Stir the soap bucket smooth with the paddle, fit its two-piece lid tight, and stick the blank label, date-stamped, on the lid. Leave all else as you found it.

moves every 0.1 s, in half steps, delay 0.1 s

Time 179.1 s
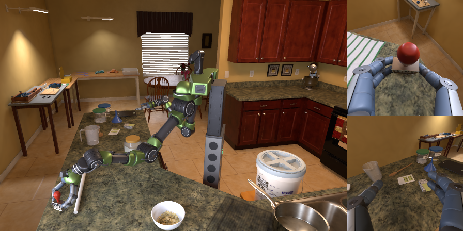C520 R425667753409531526528500596094t500444645i512555647m488556646e535709723 L378682458474567430406500535044t500531645i512470646m488470646e465668551

R502558502e498558500 L502554502e498556500
R503556504e496558501 L502554502e498556500
R503556504e498558500 L502554502e498556500
R503556504e498556500 L502554502e498556500
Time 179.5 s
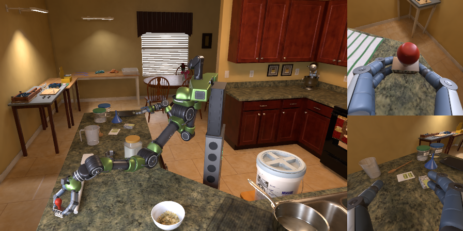C520 R425678753409531526528500596094t500444645i512555647m488556646e535720723 L377693458474567430406500535044t500531645i512470646m488470646e465680551

R502556502e498556500 L502554502e498556500
R504554501e498556500 L502552502e498556500
R504552501e496556503 L504550501e498554500
R502544502e491554506 L504542501e498552498
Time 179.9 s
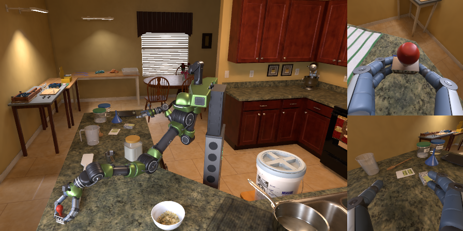C520 R425686753409531526528500596094t500444645i512555647m488556646e535727723 L377700458474567430406500535044t500531645i512470646m488470646e465687551

R502532502e489542506 L504528501e498540498
L502514502
hold
hold
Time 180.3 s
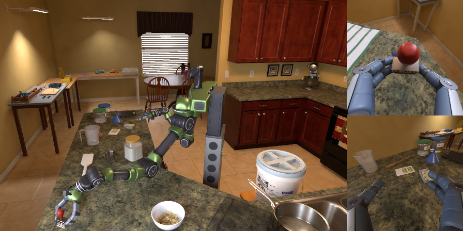C520 R425691753409531526528500596094t500444645i512555647m488556646e534734724 L377705458474567430406500535044t500531645i512470646m488470646e465694551

hold
L498514490
L493532475
L485552458
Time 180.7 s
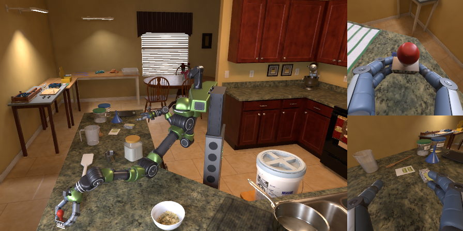C520 R425691753409531526528500596094t500444645i512555647m488556646e534735724 L377707457474567430406500535044t500531645i512470646m488470646e465694551

L483564446
L484570452
L490564461
L496554478
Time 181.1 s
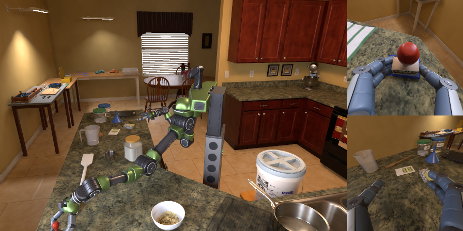C520 R425691753409531526528500596094t500444645i512555647m488556646e534735724 L374717449474567430406500535044t500531645i512470646m488470646e463686547

L500544490
L504536497
L504530501
L504518501
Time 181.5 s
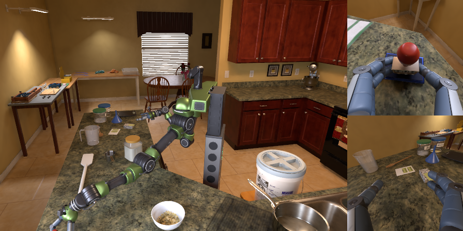C520 R425691753409531526528500596094t500444645i512555647m488556646e534735724 L373724447474567430406500535043t500531645i512470646m488470646e462681544

hold
hold
hold
hold
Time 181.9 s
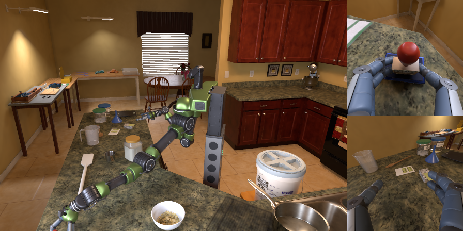C520 R426691753409531526528501596094t500444645i512555647m488556646e534735724 L373725447474566430406500535043t500531645i512470646m488470646e461680544

hold
L503518504
L503520504
L503522504
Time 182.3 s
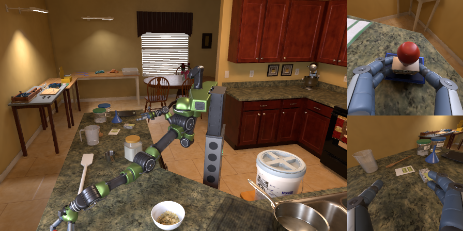C520 R426691753409531526528501596094t500444645i512555647m488556646e534735724 L373725447474566430406500535043t500531645i512470646m488470646e461680544

hold
hold
hold
hold
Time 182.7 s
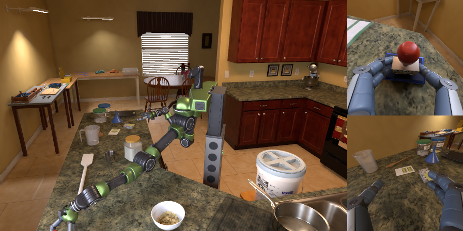C520 R426691753408531526528501596094t500444645i512555647m488556646e534735724 L373725447474566429406500535043t500531645i512470646m488470646e461680544

R500492498 L505514503
R500482498e498484500 L505504503e500484500
R500468498e500468500 L505488503e500468500
R502452500e502452500 L503468504e498450500
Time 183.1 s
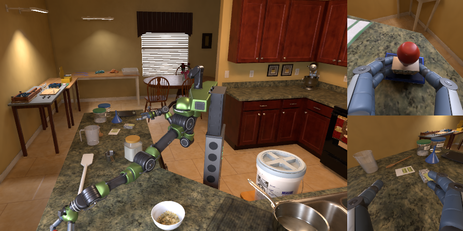C520 R425690753409531526528501596094t500444645i512555647m488556646e533734724 L373725447474566430406500535043t500531645i512470646m488470646e461680544

R504440501e496444503 L505446503e500446500
R507430503e493440506 L505424503e500444502
R505430505e491440504 L505422503e500442502
R505438503e496442501 L505432503e498440500
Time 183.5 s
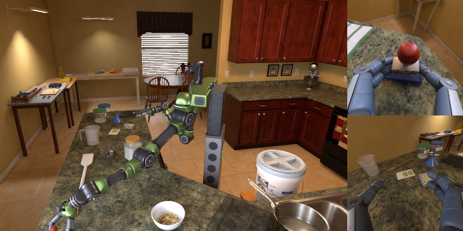C520 R425680753409531526528500596094t500444645i512555647m488556646e533726725 L373717447474567430406500535044t500531645i512470646m488470646e462672544

R502444502e498444500 L502440502e498438498
R502444500e498444500 L502442502e498442500
R502446500e500444500 L502444502e498442500
R502444502e498444500 L503440504e498442500
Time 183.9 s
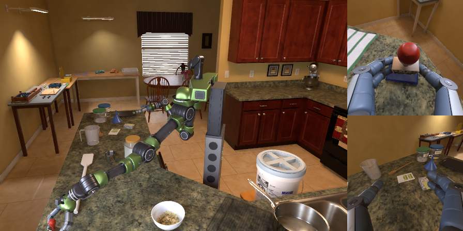C520 R425671753409531526528500596094t500444645i512555647m488556646e532717725 L373707447474567430406500535044t500531645i512470646m488470646e462663544

R502444502e498444500 L503440504e498442500
R503446504e500444500 L503442504e498442500
R502446502e500444500 L505444503e498442500
R504444501e500444500 L505442503e498440500
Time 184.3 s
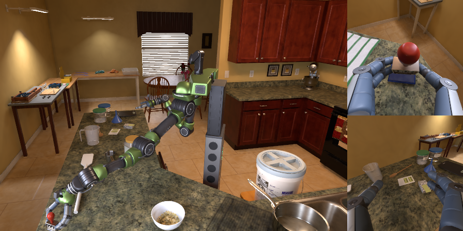C520 R425662753409531526528500596094t500444645i512555647m488556646e532708725 L373699447474567430406500535044t500531645i512470646m488470646e462655544

R504444501e500444500 L504442501e498440500
R504446501e500444500 L504442501e498440500
R503446504e500446500 L505444503e498440500
R502448502e502444498 L503444504e498440500
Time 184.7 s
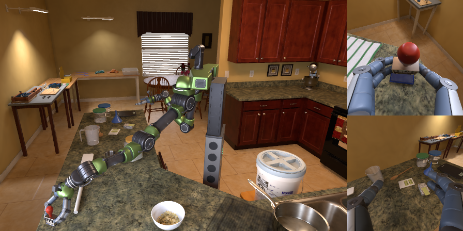C520 R425653753409531526528500596094t500444645i512555647m488556646e533700725 L373690447474567430406500535044t500531645i512470646m488470646e462646544

R502454502e507446494 L503452504e498438498
R504466501e507458494 L503464504e496448499
Re505474497 Le498466498
hold
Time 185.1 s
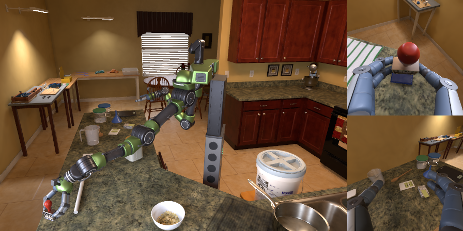C520 R425646753409531526528500596094t500444645i512555647m488556646e533691724 L373683447474567430406500535044t500531645i512470646m488470646e462637544

hold
hold
R502502502500500498500t500507500i500495500m500494500 L507492523500512502500
R504506501t500514500i500488500m500488500 L512492547500526502500
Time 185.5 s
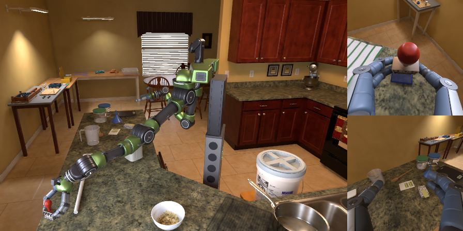C520 R425646753409531526528500596094t500444645i512555647m488555646e534690724 L373683447474567430406500535044t500531645i512470646m488470646e461635544

R506508501499500496500t500514500i500488500m500488500 L521492581500546502500
R509510502499500496500t500513500i500488500m500488500 L525490609498558502500
R511512502499500494500t500513500i500488500m500488500 L528488635498564502500
R511514502499500494500t500512500i500488500m500488500 L530486655498562502500
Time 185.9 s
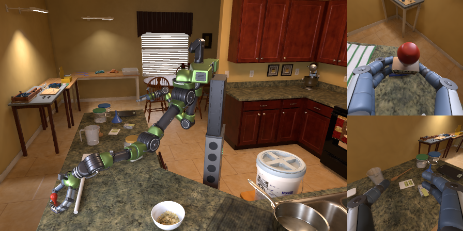C520 R426648753409533526528500596064t500460645i512542647m488541646e534690724 L375682459458567438417499556044t500531645i512470646m488470646e468650549

R508516500498500492500t500512500i500488500m500488500 L530486665498558500500
R508516500496500493500t500511500i500488500m500488500 L531488669498552500500
R508518500496500493500t500511500i500488500m500488500 L529488670500548500500
R510520500496500491500t500510500i500488500m500488500 L529488670500544502500
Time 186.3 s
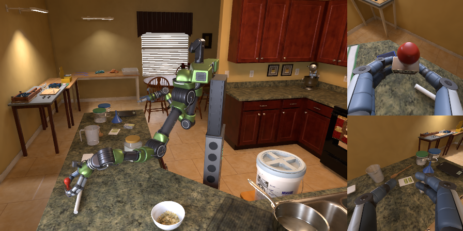C520 R427650752411537526528500596035t500475645i512528647m488527647e535690724 L379680485441566453438500578044t500531645i512470646m488470646e477666559

R512522498498500490500t500504500i500495500m500494500 L529488670500540502500
R512522498498500490500t500504500i500495500m500495500 L530488672500538500500
R512524498498500490500t500503499i500497499m500498499 L530488672500536500500
R514526499496500489500t500511496i500491497m500491497 L528488672502536500500
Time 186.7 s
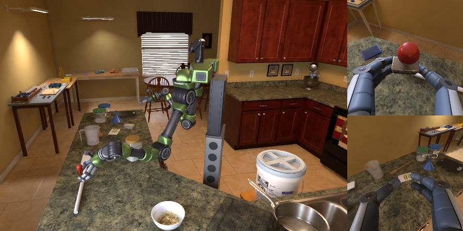C520 R428654752413542525528500596020t500482645i512519647m488519647e535690723 L383679512432565467456500590044t500531645i512470646m488470646e483676570

R514528499495500487500t500502499i500497499m500497499 L527488670502534502500
R514530499495500487500t500508497i500493498m500493498 L527488670502534500500
R514530499497500486500t500498501i500501501m500501501 L527488670500532500500
R514530497497500486500t500505499i500496499m500496499 L527490670500532500500
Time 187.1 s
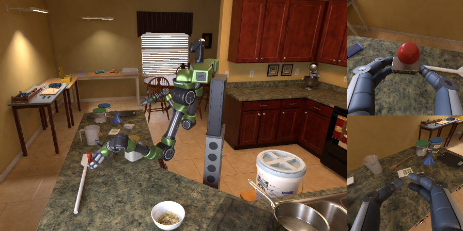C520 R430659752416548524528500596006t500489642i512513645m488513645e536690722 L388677539427565480473500596044t500531645i512470646m488470646e489683581

R512528498498500488500t500493503i500504502m500504502 L527490670500530502500
R512526498496498489500 L527490670502530502500
R512524500496498491500 L527488670500528502500
R512522500496500491500 L527488670500528500500
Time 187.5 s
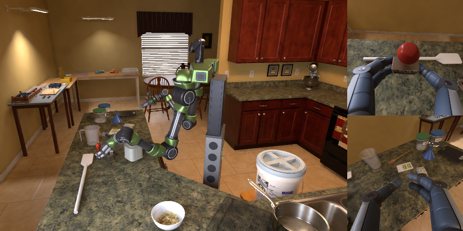C520 R432664751420555523527500596015t500484645i512516646m488515646e537691722 L392676569424565493491500600044t500531645i512470646m488470646e496688594

R510520500498500490500 L527488670500528500500
R510520498498500490500 L527488668502528500500
R508518498498500492500 L527488668502526500500
R508516498498500492500 L527488668502526502500
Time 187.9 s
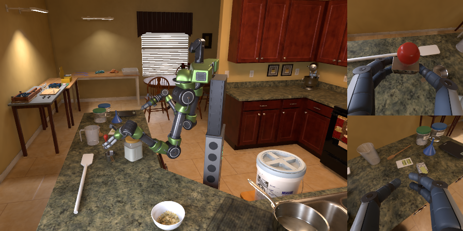C520 R433668751422559522527500596016t500483645i512516647m488516646e538691722 L396674596424565504506500600044t500531645i512470646m488470646e501690602

R508514498 L527490668500524502500
R508514498499500494500 L528490664500524502500
R508512498497500495500 L526490654500524500500
R506510499497500495500 L525490638500522500500
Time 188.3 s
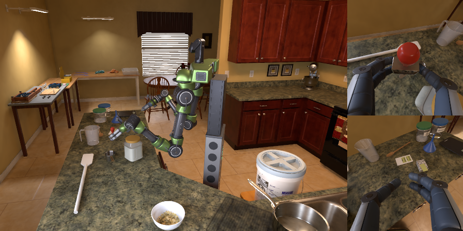C520 R434670751424562522527500596016t500483645i512516647m488516646e538691721 L399673620424564513517500599044t500531645i512470646m488470646e505691606

R506508499 L519492612500518500500
R506508499499500496500 L516494585502512500500
L511494551502508502500
L507496525
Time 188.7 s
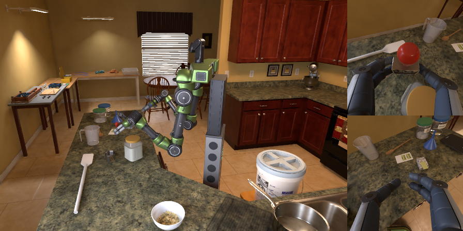C520 R435672751426564521527500596016t500483645i512516647m488516646e538691721 L402672638426564519526501597044t500531645i512470646m488470646e505691609

hold
L502498502
Lt500470490i500524493m500524493
hold
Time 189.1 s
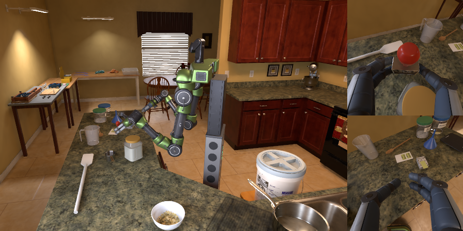C520 R435672750426564521527500596016t500483645i512516647m488516646e538691721 L403671640426564521527500596044t500531645i512470646m488470646e506691609

hold
hold
L502498498
hold
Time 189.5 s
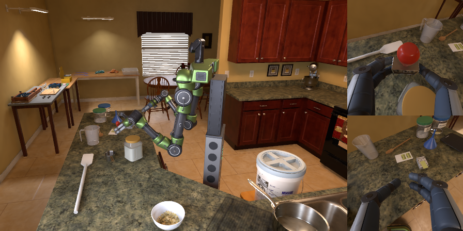C520 R435672750426564521527500596016t500483645i512516647m488516646e538691721 L403671640426564521527500596044t500531645i512470646m488470646e506691609

hold
L502500498
hold
hold
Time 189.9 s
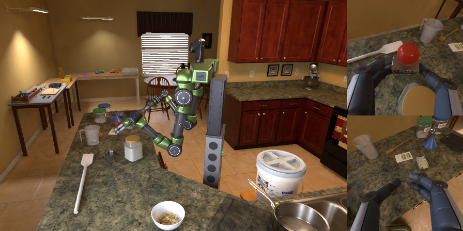C520 R435672750426564521527500596016t500483645i512516647m488516646e538691721 L402671640426564521527500596044t500531645i512470646m488470646e506691609

L502498500
B501497496
B504489484
R502500502 B507476467
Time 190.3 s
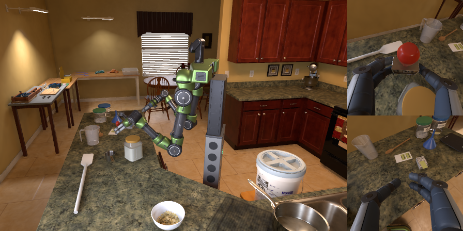C520 R435672752426564522528500596016t500483645i512516647m488516646e538691722 L402672641426564522528500596044t500531645i512470646m488470646e505691609

B510465451
B512456439
B514451433
B514450431
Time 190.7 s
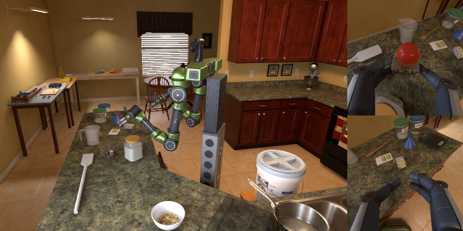C520 R451672785431564532542500591016t500483645i512516647m488516646e547691737 L402672680430564533542500591044t500531645i512470646m488470646e500691630

B513453435
B511460444
B508471458
B504483475
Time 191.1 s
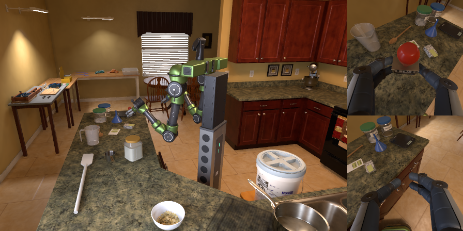C520 R480672824438564545559501581016t500483645i512516647m488516646e566691759 L411671730437564545558501581044t500531645i512470646m488470646e497691665

B501496488
B496508484
B491518468
B487525451
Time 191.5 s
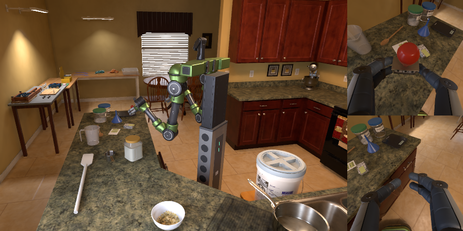C520 R485672825440564548562500578016t500483645i512516647m488516646e569691759 L412672735440564548562500579044t500531645i512470646m488470646e497691667

B486529443
B486528443
B488522453
B492514471
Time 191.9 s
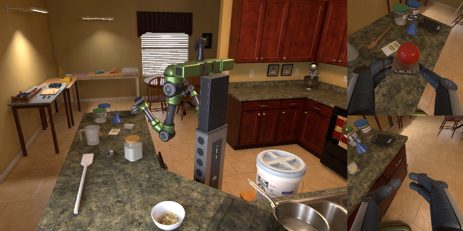C520 R504672821448564557574500567016t500483645i512516647m488516646e576691744 L418671744448564557574500568044t500531645i512470646m488470646e490691665

hold
hold
hold
hold
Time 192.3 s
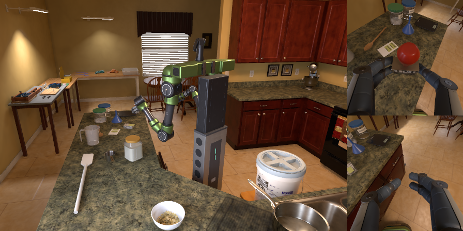C520 R507672821450564558576500565016t500483645i512516647m488516646e578691740 L419672747450564558576500565044t500531645i512470646m488470646e488691664

L503496495500500500500
hold
L501498494
hold
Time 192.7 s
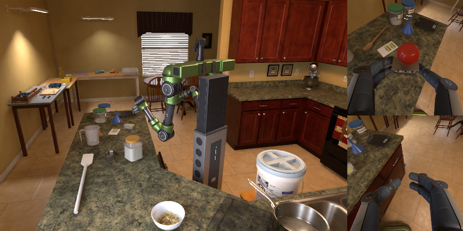C520 R508672821450564558576500565016t500483645i512516647m488516646e578691740 L420671747450564558576500565044t500531645i512470646m488470646e488691664

hold
hold
hold
hold
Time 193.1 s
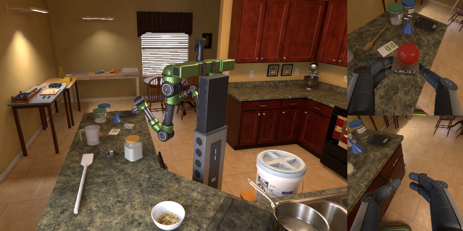C520 R508672821450564558576500565016t500483645i512516647m488516646e578691740 L419672747450564558576500565044t500531645i512470646m488470646e488691664

hold
L490500519500512500500
L474504544500526500500
L455514579498542500500
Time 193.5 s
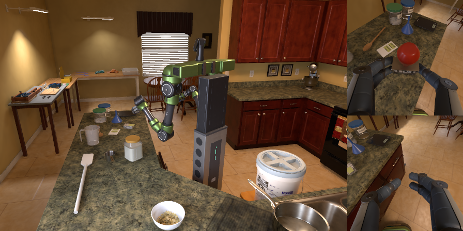C520 R508672821450564558576500565016t500483645i512516647m488516646e578691740 L419672748452564560578500563044t500531645i512470646m488470646e488691665

L440528604498554498500
L432546623498560498500
L429560631498560498500
L431574631498556498500
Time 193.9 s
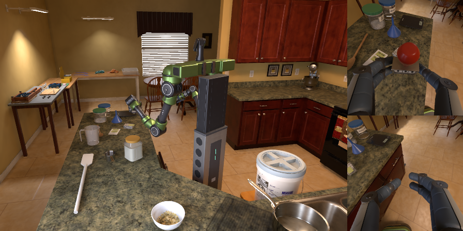C520 R508672821450564558576500565016t500483645i512516647m488516646e578691740 L410677765471565570592500539044t500531645i512470646m488470646e473686675

L433582628498552500500
L439584621498546500500
L445582609498540500500
L459570588498532500500
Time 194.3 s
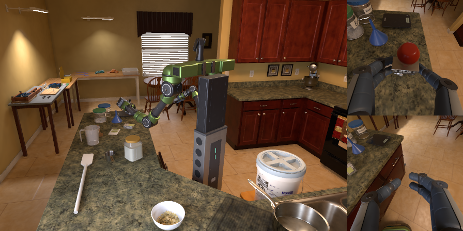C520 R508672821450564558576500565016t500483645i512516647m488516646e578691739 L399690786492566575599500511044t500531645i512470646m488470646e455674689

L469556566498524500500
L483534538
L492518520
hold
